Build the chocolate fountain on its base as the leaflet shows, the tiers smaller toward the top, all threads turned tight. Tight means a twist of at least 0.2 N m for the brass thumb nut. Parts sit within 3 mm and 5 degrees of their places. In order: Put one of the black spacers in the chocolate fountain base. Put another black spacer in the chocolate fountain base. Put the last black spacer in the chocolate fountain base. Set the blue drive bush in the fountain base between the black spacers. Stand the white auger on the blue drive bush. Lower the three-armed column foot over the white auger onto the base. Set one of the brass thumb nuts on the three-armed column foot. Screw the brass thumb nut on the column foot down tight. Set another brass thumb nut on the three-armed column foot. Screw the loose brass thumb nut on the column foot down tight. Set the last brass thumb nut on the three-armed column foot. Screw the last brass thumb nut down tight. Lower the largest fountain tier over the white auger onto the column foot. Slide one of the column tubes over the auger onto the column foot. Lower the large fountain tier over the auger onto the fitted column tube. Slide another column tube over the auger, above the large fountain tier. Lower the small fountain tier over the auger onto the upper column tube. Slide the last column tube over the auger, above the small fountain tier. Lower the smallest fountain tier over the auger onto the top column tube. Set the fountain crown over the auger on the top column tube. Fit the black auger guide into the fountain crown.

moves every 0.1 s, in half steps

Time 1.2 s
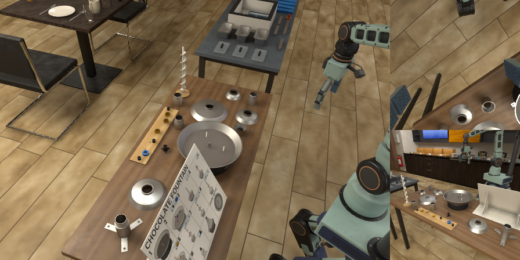C543 R633683488500600500432500427138e644588403

hold
B501499501
B505495504
B510491508
B515486512
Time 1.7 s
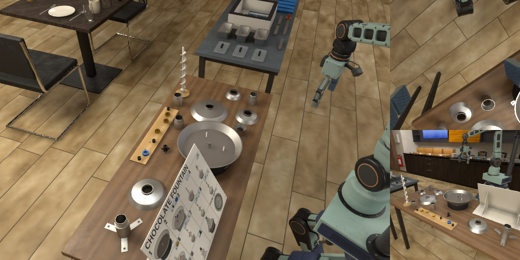C543 R631683491500600500433500425138e643588406

B519482515
B523478519
B527475522
B531472525
B534469527
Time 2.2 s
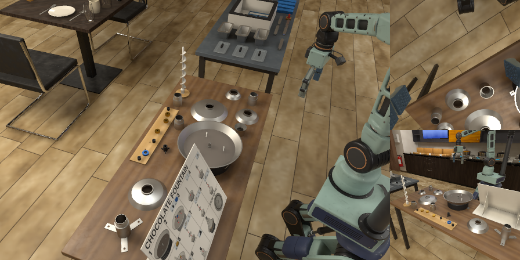C543 R622683506500600500439500421138e640588424

B537467529
B538466530
B539465531
B539465531
B540464532
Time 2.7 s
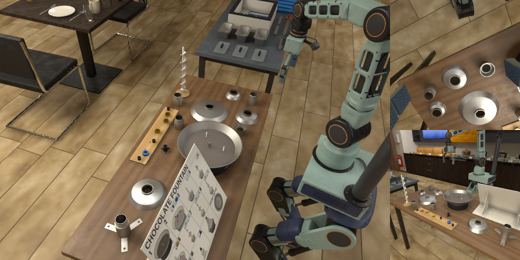C543 R604683531500600500449500414138e632588450

B539465531
B537466530
B535468528
B533470526
B530473524
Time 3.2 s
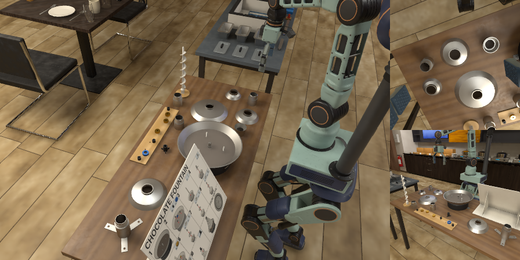C543 R584683553500600500459500409138e622588475

B526476521
B522480518
B518483515
B513488511
B508492507
